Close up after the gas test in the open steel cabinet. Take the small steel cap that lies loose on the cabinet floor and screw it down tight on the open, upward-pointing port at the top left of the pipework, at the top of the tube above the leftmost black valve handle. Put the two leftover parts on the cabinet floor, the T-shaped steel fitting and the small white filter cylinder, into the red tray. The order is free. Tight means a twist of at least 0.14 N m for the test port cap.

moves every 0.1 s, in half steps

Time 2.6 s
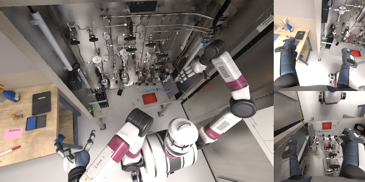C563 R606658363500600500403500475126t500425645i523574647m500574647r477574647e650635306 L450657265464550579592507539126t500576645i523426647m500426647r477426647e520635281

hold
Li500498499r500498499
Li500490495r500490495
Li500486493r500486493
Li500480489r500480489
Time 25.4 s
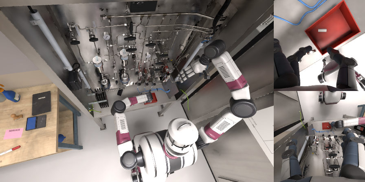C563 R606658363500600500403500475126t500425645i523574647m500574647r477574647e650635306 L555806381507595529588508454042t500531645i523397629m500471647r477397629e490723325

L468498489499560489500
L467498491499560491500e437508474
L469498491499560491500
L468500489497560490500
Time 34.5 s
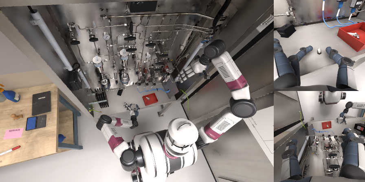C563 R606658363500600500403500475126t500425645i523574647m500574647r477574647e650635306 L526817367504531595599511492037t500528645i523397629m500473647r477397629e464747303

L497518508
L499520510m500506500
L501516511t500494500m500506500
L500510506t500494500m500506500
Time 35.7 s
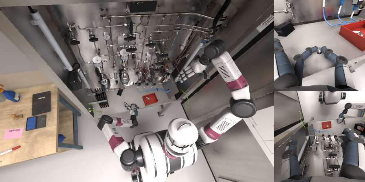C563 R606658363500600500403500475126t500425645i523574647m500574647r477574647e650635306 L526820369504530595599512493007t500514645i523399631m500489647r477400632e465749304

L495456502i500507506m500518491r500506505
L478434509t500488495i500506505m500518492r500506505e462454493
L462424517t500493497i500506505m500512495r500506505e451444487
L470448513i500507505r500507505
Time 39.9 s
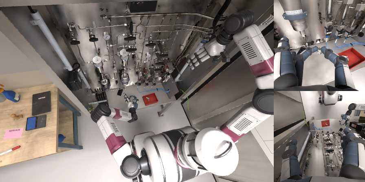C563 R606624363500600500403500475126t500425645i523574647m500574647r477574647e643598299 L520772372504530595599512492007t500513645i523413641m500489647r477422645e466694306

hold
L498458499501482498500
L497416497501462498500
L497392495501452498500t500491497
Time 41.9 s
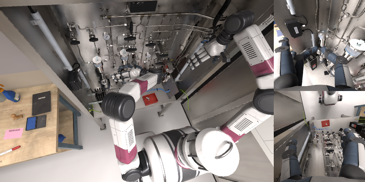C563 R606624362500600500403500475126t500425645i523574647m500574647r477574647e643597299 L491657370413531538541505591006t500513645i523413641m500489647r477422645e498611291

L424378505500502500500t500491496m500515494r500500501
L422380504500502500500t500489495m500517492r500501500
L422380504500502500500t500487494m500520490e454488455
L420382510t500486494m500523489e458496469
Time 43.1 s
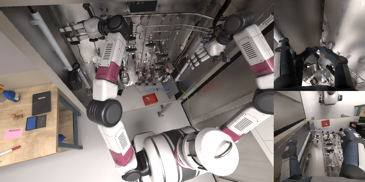C563 R606624363500600500403500475126t500425645i523574647m500574647r477574647e643598299 L444599383415532542545505589006t500513645i523413641m500489647r477422645e486611285

L476478517
L486488511t500486494m500522489
Lt500491496m500515493r500501500
Lt500493497m500512495
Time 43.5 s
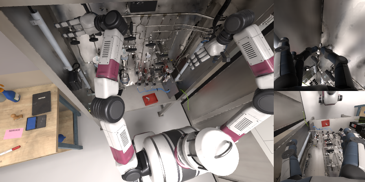C563 R606624363500600500403500475126t500425645i523574647m500574647r477574647e643598299 L442597385415531542546505589006t500513645i523413641m500489647r477423645e488613289

hold
Lr500499500
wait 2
L481502510
L464504522502502501500
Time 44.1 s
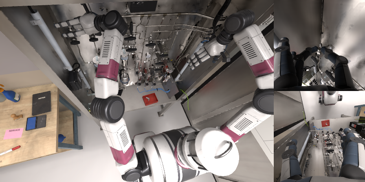C563 R606624363500600500403500475126t500425645i523574647m500574647r477574647e643598299 L441597385415531542546505589007t500513645i523413641m500489647r477422645e488614290

L457506527
L461504525
L471504520
L480504515t500492497m500513495
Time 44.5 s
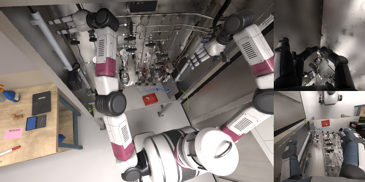C563 R606624363500600500403500475126t500425645i523574647m500574647r477574647e643598299 L433598390415531543546505589007t500513645i523413641m500489647r477422645e490620297

L485508509m500512495
L491512505
L493508502
L496504502
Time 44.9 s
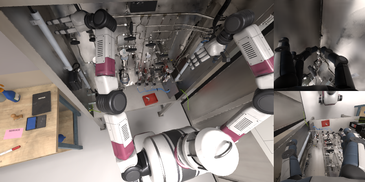C563 R606624363500600500403500475126t500425645i523574647m500574647r477574647e643598299 L430600392415530543546505589007t500513645i523413641m500489647r477422645e490622299

L500502503501500498500
L503502503
L504500501500500500500
L504500498
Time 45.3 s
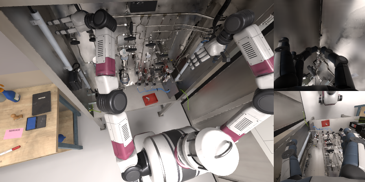C563 R606624363500600500403500475126t500425645i523574647m500574647r477574647e643598299 L431600392415531543546504589007t500513645i523413641m500489647r477422645e490622299

L503500497
L500500497
L498502496
L497502497
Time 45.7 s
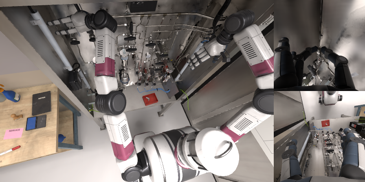C563 R606624363500600500403500475126t500425645i523574647m500574647r477574647e643598299 L431600392415531543546504589007t500513645i523413641m500489647r477422645e489621297

L496500499
L496502502
hold
L500506503
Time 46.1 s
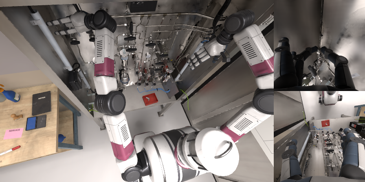C563 R606624363500600500403500475126t500425645i523574647m500574647r477574647e643598299 L430600392415531543546504589007t500513645i523413641m500489647r477422645e489621297

L500506503500508500500m500513494
L500504500500516500500t500490496m500516493
L498504499498520499500t500489495m500519491
L497500497498518499500t500488495m500520491
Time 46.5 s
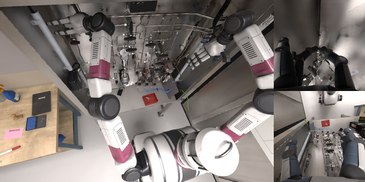C563 R606624363500600500403500475126t500425645i523574647m500574647r477574647e643598299 L430601392419530550554504584006t500513645i523413641m500489647r477422645e482618291

L501492498500512500500t500486494m500522489
L501490498t500488495m500519491
Lt500487494m500521490
Lt500491496m500513494
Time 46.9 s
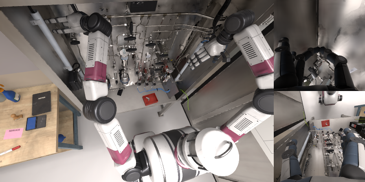C563 R606624363500600500403500475126t500425645i523574647m500574647r477574647e643598299 L430599392422530554558504581000t500509644i523413641m500496644r477422645e480617289

Lt500489495m500515492
Lt500488495m500517491
Lt500499501i500485488m500500502r500475484
L500504500t500511501m500486502
L500502500t500511501r500481487
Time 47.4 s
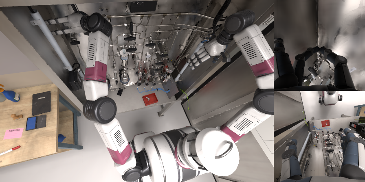C563 R606624363500600500403500475126t500425645i523574647m500574647r477574647e643598299 L431599391422530555558504581004t500513644i523401632m500491646r477401633e480617288

L497500500t500510501i500494495m500487501
Lr500497497
L502502501502496501500t500502500m500498500r500498498
L502508501506490505500
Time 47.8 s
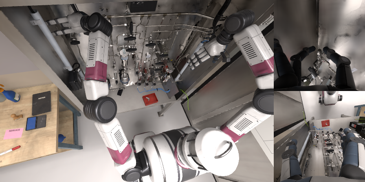C563 R606624363500600500403500475126t500425645i523574647m500574647r477574647e643598299 L430599392421529553557504582021t500520645i523397629m500482646r477399631e481617289

L500514503509486508500r500497498
L499514502511484509500
L499514502511484509500r500498498
L502514501511484509500
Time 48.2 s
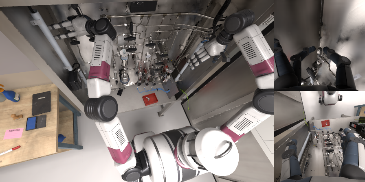C563 R606624363500600500403500475126t500425645i523574647m500574647r477574647e643598299 L430602392413520546547501588020t500519645i523397629m500482646r477397629e481617290

L502510501508488506500
L500506500
hold
hold
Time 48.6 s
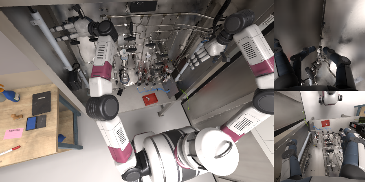C563 R606624363500600500403500475126t500425645i523574647m500574647r477574647e643598299 L430603392411517543543499590020t500519645i523397629m500482646r477397629e482618291

hold
hold
L488500493
L477500484
L484500485
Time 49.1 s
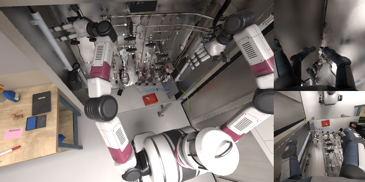C563 R606624363500600500403500475126t500425645i523574647m500574647r477574647e643598299 L428603391412517543544499590023t500522645i523397629m500482646r477397629e481617289

L498500490500498500500
L505500494t500495499
L508500494t500493498
L510500490t500492498
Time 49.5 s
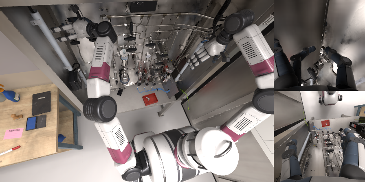C563 R606624363500600500403500475126t500425645i523574647m500574647r477574647e643598299 L429603390411517543543499590026t500525646i523397629m500482646r477397629e481617289

L512498489t500491498
L509498486t500490498
L504500483
L498500483t500491497
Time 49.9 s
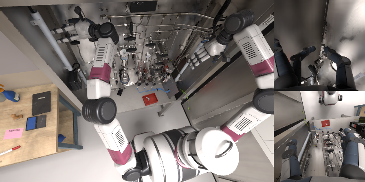C563 R606624363500600500403500475126t500425645i523574647m500574647r477574647e643598299 L432603388411517543543500590022t500522646i523397629m500482646r477397629e480615286

L494500482t500491497
L490500484
L489500486
L500500487i500499499r500496496
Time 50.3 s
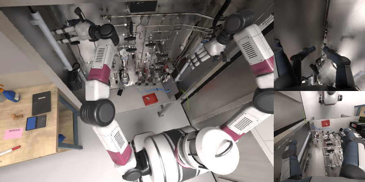C563 R607624363500600500403500475126t500425645i523574647m500574647r477574647e643598299 L432603387412517543544500590020t500520645i523398630m500482646r477401632e479614284

L513500490r500495495
L521500509
L521498528t500498499i500496496r500494495
L513500534t500504501r500494495
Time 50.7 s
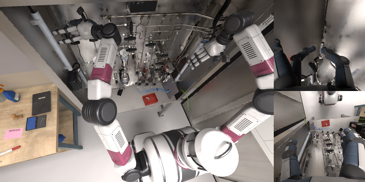C563 R606624362500600500403500475126t500425645i523574647m500574647r477574647e643598299 L435603388411517543543499590015t500514643i523398630m500482646r477397629e482615287

L499502527t500505501i500499499r500499499
L486502514t500505501r500501501
L482500506t500503501r500502502
L486498504t500502501
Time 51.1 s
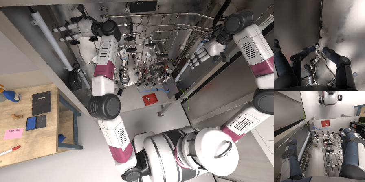C563 R606624363500600500403500475126t500425645i523574647m500574647r477574647e643598299 L433603392411518542543499590019t500519644i523397628m500482646r477397628e484618292

L491498505
L489500507
L488502508
L491502511m500502500
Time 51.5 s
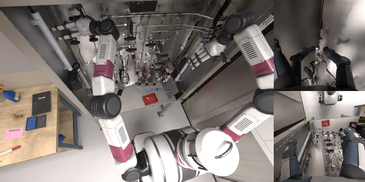C563 R606624362500600500403500475126t500425645i523574647m500574647r477574647e643598299 L431603393411517542543499590022t500520645i523397629m500480647r477397629e484619294

L492500509
L486500489m500503500
L479500465m500504500
L487500466m500502500
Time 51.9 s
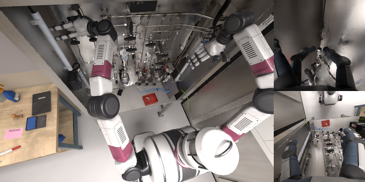C563 R606624363500600500403500475126t500425645i523574647m500574647r477574647e643598299 L428603392411517542543500590020t500520645i523397629m500482647r477397629e481618291

L500500484m500500499
L508500496t500495499m500499500
L512498494t500493498
L513498490t500493498
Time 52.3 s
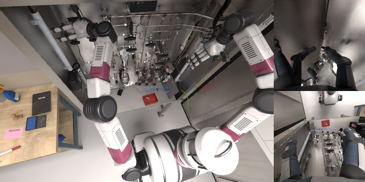C563 R606624363500600500403500475126t500425645i523574647m500574647r477574647e643598299 L429603390411517542543500590024t500524646i523397629m500482647r477397629e481617289

L510498488t500492498
L507498485t500491497
L505498484t500491497
L498498483t500491497
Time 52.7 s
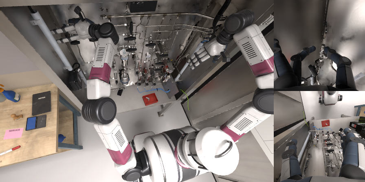C563 R606624363500600500403500475126t500425645i523574647m500574647r477574647e643598299 L432603388411517543543500590022t500522645i523397629m500482647r477397629e480615286

L494498482t500492498
L490500484t500493498
L490500484r500496497
L500500487
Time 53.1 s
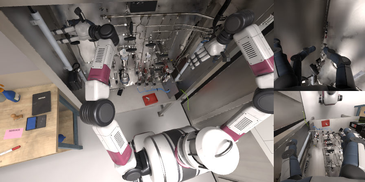C563 R607624363500600500403500475126t500425645i523574647m500574647r477574647e643598299 L432603387412517543544500590021t500520645i523399631m500482647r477401633e479614284

L513500493r500494495
L521498509r500492493
L521498528t500497499i500496497r500491491
L513498534t500503501r500492492
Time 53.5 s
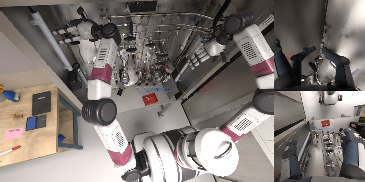C563 R606624362500600500403500475126t500425645i523574647m500574647r477574647e643598299 L435603388411517543543499590015t500514643i523397629m500482647r477397629e482615287

L500500528t500505502r500499499
Li500501501r500501500
Lr500501500
L500498497r500499499
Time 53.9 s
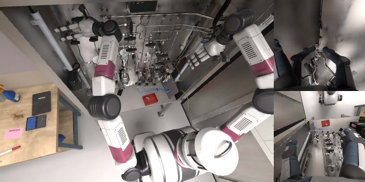C563 R606624363500600500403500475126t500425645i523574647m500574647r477574647e643598299 L435603392411518542543499590019t500518645i523397629m500482647r477399631e484617291

Lr500496497
Lt500501500
L499502502r500498498
hold
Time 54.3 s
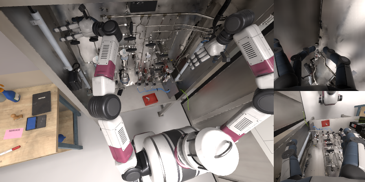C563 R606624363500600500403500475126t500425645i523574647m500574647r477574647e643598299 L435603392411517542543499590020t500519645i523397629m500482647r477397628e484617291

L500500500
hold
L499500502
hold
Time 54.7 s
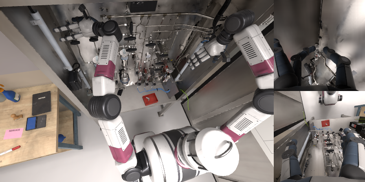C563 R606624363500600500403500475126t500425645i523574647m500574647r477574647e643598299 L435603392411517542543499590020t500520645i523397629m500482647r477397629e484617292

hold
hold
L493500502
L486500504
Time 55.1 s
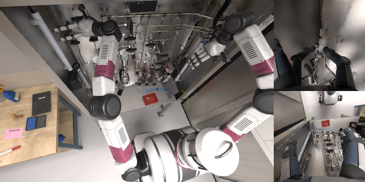C563 R606624363500600500403500475126t500425645i523574647m500574647r477574647e643598299 L434603392411517542543499590020t500520645i523397629m500482647r477397629e484617292

L485500506
L488502506
L489502507
L490502510
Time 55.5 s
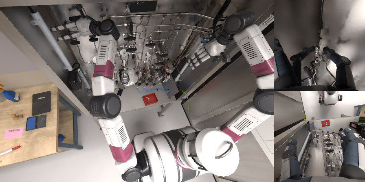C563 R606624362500600500403500475126t500425645i523574647m500574647r477574647e643598299 L431603393411517542543499590022t500520645i523397629m500480647r477397629e484619293

L490500512m500502499
L492500509m500503499
L487502487m500504499
L481500464
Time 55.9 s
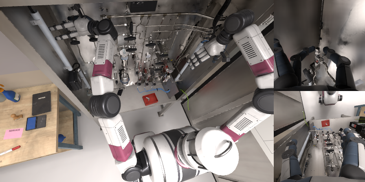C563 R606624363500600500403500475126t500425645i523574647m500574647r477574647e643598299 L429604393411517542543500590020t500520645i523397629m500482647r477397629e484620294

L487498466
L499498486m500499500
L508500496t500495499m500499500
L512500494t500494498
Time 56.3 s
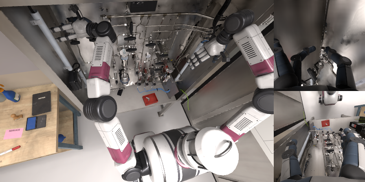C563 R606624363500600500403500475126t500425645i523574647m500574647r477574647e643598299 L429604390411517542543499590024t500524646i523397629m500482646r477397629e480617289

L513498490t500493498
L510498488t500493498
L509498486t500492497
L505498484t500491497
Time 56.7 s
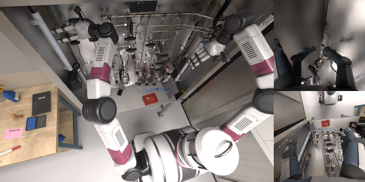C563 R606624363500600500403500475126t500425645i523574647m500574647r477574647e643598299 L431604389411517543543500590023t500523646i523397629m500482646r477397629e480616287

L500498482t500491497
L494498482
L490498484t500493498
L489498486t500493498i500499499
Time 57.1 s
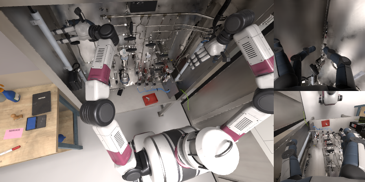C563 R607624363500600500403500475126t500425645i523574647m500574647r477574647e643598299 L432603387412517543544500590021t500520645i523398630m500482646r477401632e479614284

L500498487r500496496
L513498493t500493498r500495495
L521498509r500494494
L521498528t500497499i500496496r500495496
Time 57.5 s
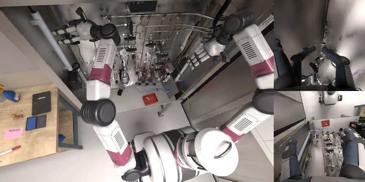C563 R606624362500600500403500475126t500425645i523574647m500574647r477574647e643598299 L434603388411517543543499590015t500515643i523398630m500482646r477398629e480614285

L513500534t500503501r500495496
L497502529t500505502i500500499r500499500
L486502514i500500501r500501501
L482500506
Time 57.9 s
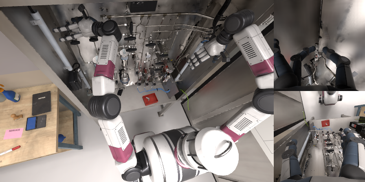C563 R606624363500600500403500475126t500425645i523574647m500574647r477574647e643598299 L433604393411518542543499590019t500518645i523397628m500482646r477397628e484617292

L486496504
L489500507
L489502507
L488502508
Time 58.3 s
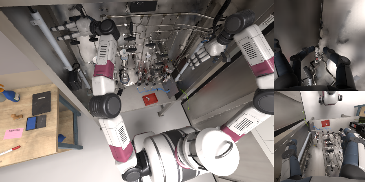C563 R606624363500600500403500475126t500425645i523574647m500574647r477574647e643598299 L431603393411517542543499590022t500519645i523397629m500480647r477397629e484619293

L488500511
L494500511m500503500
L501502496500492500500
L505502481500486500500m500504500
